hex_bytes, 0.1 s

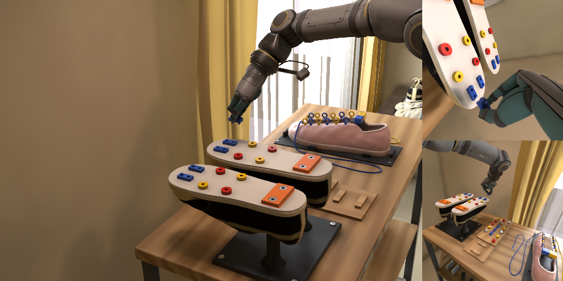R 29 399 982, -40 88 25, -54 0 -84, 4, tips 13 26 104, 14 47 105, 5 37 53. Base. Camera 612, -2 42 91, 100 6 0

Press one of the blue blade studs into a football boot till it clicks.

805920804800800800FFF800800800800800800800800800800800800
